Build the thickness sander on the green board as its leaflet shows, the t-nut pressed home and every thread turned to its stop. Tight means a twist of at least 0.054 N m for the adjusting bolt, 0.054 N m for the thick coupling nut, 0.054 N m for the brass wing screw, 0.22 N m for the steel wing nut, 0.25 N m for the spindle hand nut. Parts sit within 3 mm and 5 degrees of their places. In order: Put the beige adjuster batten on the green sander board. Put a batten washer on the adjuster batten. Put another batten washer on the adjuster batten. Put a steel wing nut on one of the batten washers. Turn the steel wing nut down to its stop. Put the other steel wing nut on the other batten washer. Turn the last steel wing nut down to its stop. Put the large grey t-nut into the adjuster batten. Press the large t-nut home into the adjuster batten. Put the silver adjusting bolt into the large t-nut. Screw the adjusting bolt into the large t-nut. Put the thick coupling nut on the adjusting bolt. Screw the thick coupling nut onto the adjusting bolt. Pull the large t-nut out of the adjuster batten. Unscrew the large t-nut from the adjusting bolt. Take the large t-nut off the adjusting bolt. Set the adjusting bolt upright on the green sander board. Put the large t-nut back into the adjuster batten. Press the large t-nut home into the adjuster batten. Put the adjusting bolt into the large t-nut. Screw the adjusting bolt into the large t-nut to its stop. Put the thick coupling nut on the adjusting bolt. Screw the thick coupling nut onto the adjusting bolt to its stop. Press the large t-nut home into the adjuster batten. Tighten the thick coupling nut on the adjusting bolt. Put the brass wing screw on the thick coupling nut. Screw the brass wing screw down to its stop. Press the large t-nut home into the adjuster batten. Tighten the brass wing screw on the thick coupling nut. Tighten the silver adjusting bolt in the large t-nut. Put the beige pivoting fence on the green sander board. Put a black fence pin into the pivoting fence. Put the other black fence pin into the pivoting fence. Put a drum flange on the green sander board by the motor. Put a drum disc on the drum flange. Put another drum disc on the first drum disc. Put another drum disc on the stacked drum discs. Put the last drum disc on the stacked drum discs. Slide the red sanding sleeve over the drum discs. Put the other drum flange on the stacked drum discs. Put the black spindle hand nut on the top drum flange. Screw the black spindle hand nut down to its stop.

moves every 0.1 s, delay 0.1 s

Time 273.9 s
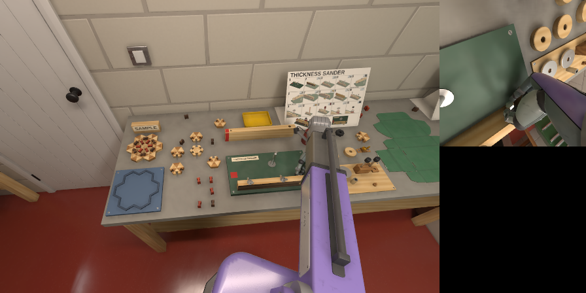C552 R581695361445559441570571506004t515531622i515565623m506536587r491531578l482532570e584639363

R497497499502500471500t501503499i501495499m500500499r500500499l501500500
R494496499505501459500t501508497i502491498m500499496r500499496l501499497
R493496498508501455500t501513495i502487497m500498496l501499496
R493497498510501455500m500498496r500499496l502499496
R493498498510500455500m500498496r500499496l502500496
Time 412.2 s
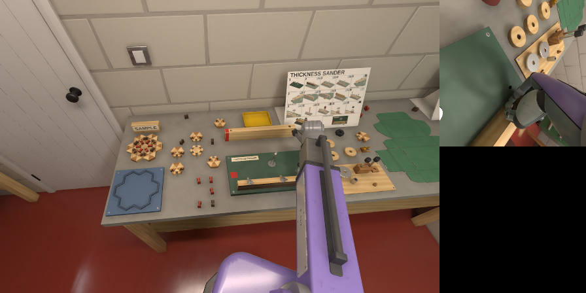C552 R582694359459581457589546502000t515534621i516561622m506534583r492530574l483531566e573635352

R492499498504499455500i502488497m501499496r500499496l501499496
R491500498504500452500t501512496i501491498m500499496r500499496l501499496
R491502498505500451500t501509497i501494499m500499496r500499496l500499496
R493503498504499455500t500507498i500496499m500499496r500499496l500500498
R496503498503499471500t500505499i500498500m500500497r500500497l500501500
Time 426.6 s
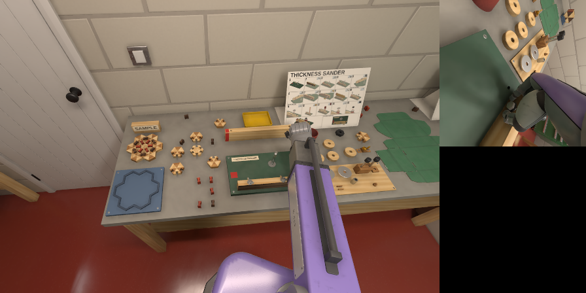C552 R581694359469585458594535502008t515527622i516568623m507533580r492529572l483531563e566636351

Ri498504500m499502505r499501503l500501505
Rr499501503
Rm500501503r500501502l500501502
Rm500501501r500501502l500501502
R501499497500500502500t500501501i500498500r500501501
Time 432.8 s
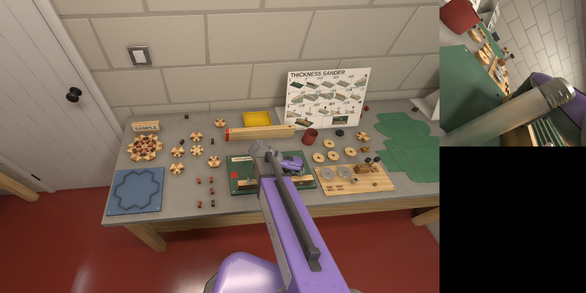C552 R580694359543583464589455503000t515535622i516562622m507533571r492529565l483531557e535656348

R503499498499501510500t500499500
R506499499497501526500
R508498499496500537500t500499499i500501500
R508498499497500541500t499499499i499502500
R507498498497501542500t499495500i498506501m500500502r500500501l500500502
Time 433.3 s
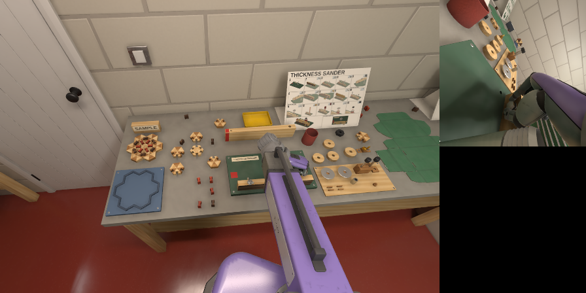C552 R581694359518590461598482504000t516532622i516563622m507533571r492528566l483531557e544646349

R508499499497501543500t499493500i498508501m500500506r500500503l500500506
R506500498498500533500i498508501m499500509l500500505
R504500498499500517500t500498500i498507500m499502507r499502506l500501508
Ri498506500m500501505r499502506
Ri498506500m500501503r500502506l500501505
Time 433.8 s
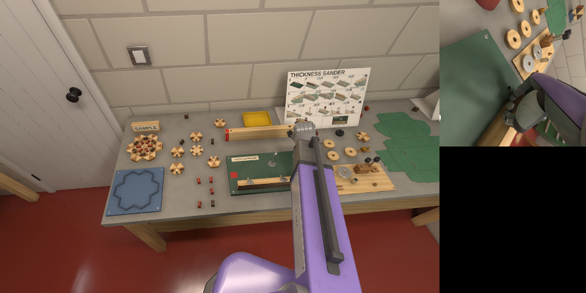C552 R581694359466584458592539503010t514526621i515568623m507533579r492529571l483531563e568635351

Rm500501503r500501503l500501504
R501500497500500501500t500502501i499500500m499502506r500501502l500501504
R502500497499500508500t500504500i500495499
R503501497498501514500t500505500
R503501497498501511500t500505500m500501501
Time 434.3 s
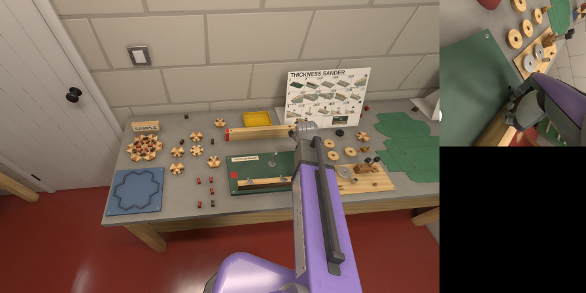C552 R582694359463583458590542503009t515528622i515568623m506536586r491531578l482532570e570635351

Rt500504500i499499500
Ri499501500
R499501497500500496500
R497500497502500480500i500499500
R494499497503500464500t500499500i500501500
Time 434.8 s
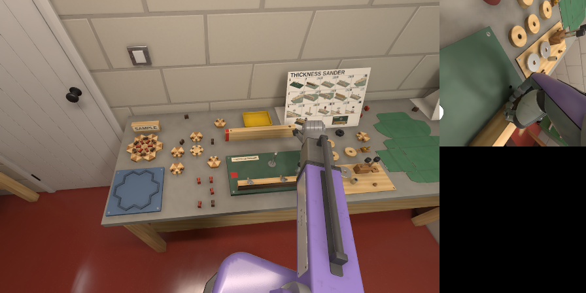C552 R582694359457579457587549502003t515533622i516564622m506536587r492531577l482532570e574635352

R492499497504500454500i500501500
R492500497504500451500t500501500i499500500
R492501497504500451500t500504499i499502500
R493501498504500454500t500509497i500497499m500499498r500499497l501500498
R495501498503499471500t501513495i501492498m500498496r500499496l501499496
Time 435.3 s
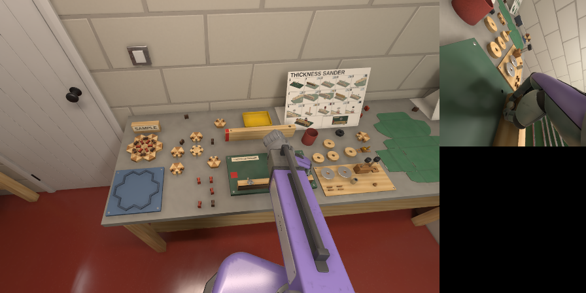C552 R581694359521590462598479503003t516532622i516564622m506536587r492531578l482532570e543647349

Rt501513496i501491498m500498496r500499496l502499496
R501499499500500498500t501509497i501493499m501498496r500499496l502499496
R501499499t501510496i501492498m501498496r500499496l502500496
Rm500499496l501500497
Rt500505498i500496499m500500499r500500499l501500500
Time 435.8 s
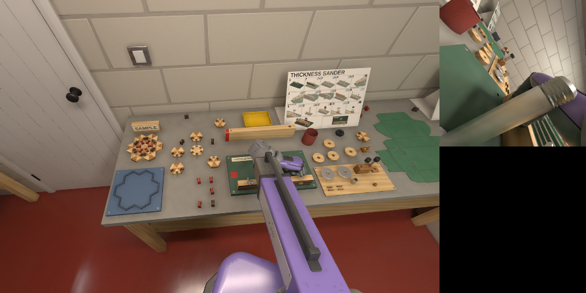C552 R580694359543583464589455503000t516535621i517562622m507534581r492530573l483531564e535656348

Rt500500501i500501500m499501503r500501502l499500502
R503499499499500510500t500499500m500501503
R505498499498501525500i500501500l500500502
R507497499497501537500t500499499i500501500
R508497499497500542500t500499500i500502500
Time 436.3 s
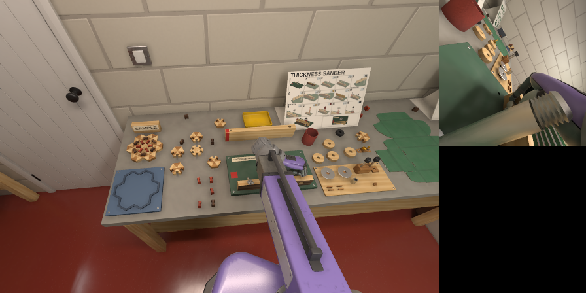C552 R581694359531587463595468503001t516533621i517564622m506534582r492531574l483531565e540651349

R508498499497500542500t499494500i499507501m500500501l500500501
R508499499497500543500t499490501i498510501m500501503r500500502l500501503
R506500499498500532500t499489500i498512500
R504499499499500517500t500495500i498512500m500502503r499500502
Rt500499500i497511500r499500501l500501502
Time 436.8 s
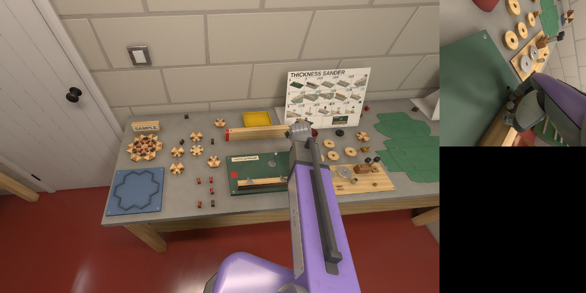C552 R581694359470586458594535503014t515524622i516570623m507535584r492531576l483531567e566636351

Rr500500501l500501502
Rt500501500i497506499m500500501l500501502
hold
Rl500500502
Ri498504499
Rl500500501
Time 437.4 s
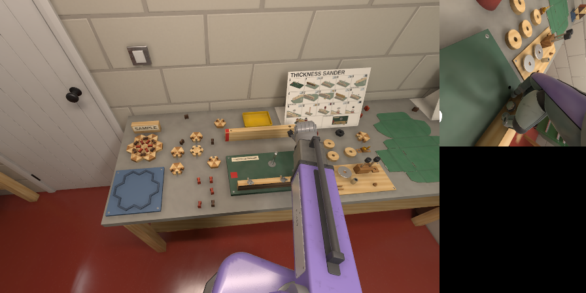C552 R581694359466584458592539503019t515523622i515577623m507536587r492531578l482532570e568635351

Ri498503499
Ri497502499
hold
Ri497501500
hold
Ri498500500
hold
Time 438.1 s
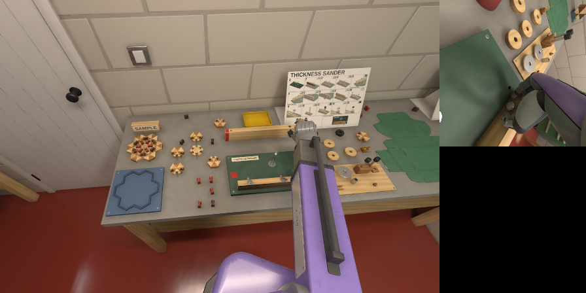C552 R581694359466584458592539504018t515523622i515577623m507536587r492531578l482532570e568635351

Ri498500500
Ri498499500
R501500497499501503500t500502500i499498500
R502500497498501510500t500505500i500494500
R503501497498501513500t500508500i500491500
R502501497499501509500t500509500i500488499
Rt500503500i500492499
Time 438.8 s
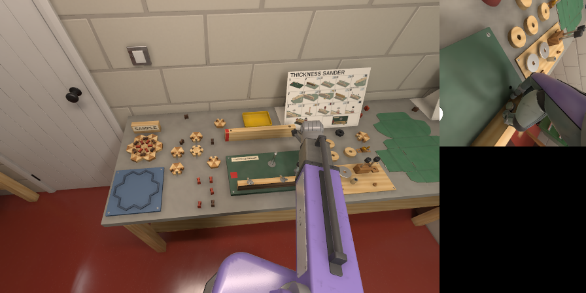C552 R582694359456579457587549503010t515529622i516572623m507536587r492530577l482532570e573635352

Rt500502500i500494499
R500501497t500502500i500499500
hold
R500501497500501500500
Rt500499500i500499500
R499501497500500493500
R496500497501500477500i500498500
